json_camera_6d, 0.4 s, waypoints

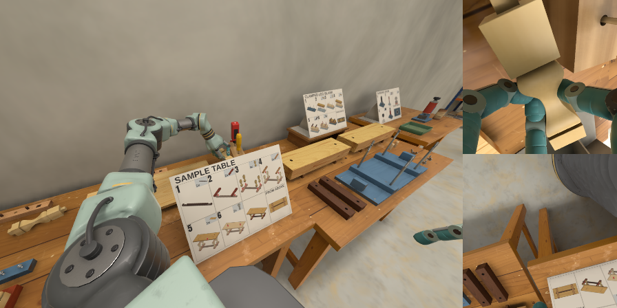R 328 184 187, 0 82 57, -92 -22 32, 142, tips 0 -82 147, 71 41 147, -71 41 147. L -35 22 831, 47 72 51, 70 -65 28, 12, tips 0 22 145, 13 -6 142, 3 -4 143. Base. Head 45 35. Camera 584, 0 -82 -57
{"right": {"position": [0.328, 0.184, 0.187], "rotation": [-0.390, 0.526, -0.756, -0.921, -0.222, 0.321], "gripper": 0.142, "thumb": [0.000, -0.082, 0.147], "index": [0.071, 0.041, 0.147], "middle": [-0.071, 0.041, 0.147]}, "left": {"position": [-0.035, 0.022, 0.831], "rotation": [-0.538, -0.229, 0.811, 0.702, -0.655, 0.281], "gripper": 0.012, "thumb": [0.000, 0.022, 0.145], "index": [0.013, -0.006, 0.142], "middle": [0.003, -0.004, 0.143]}, "base": [0.000, 0.000, 0.000], "head": [0.778, 0.605]}

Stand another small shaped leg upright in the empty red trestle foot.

{"right": {"position": [0.328, 0.184, 0.187], "rotation": [-0.390, 0.526, -0.756, -0.921, -0.222, 0.321], "gripper": 0.142, "thumb": [0.000, -0.082, 0.147], "index": [0.071, 0.041, 0.147], "middle": [-0.071, 0.041, 0.147]}, "left": {"position": [-0.012, -0.010, 0.772], "rotation": [-0.770, 0.210, 0.603, 0.388, -0.596, 0.703], "gripper": 0.011, "thumb": [0.000, 0.001, 0.134], "index": [-0.010, 0.005, 0.127], "middle": [0.025, 0.014, 0.120]}, "base": [0.000, 0.000, 0.000], "head": [0.778, 0.605]}
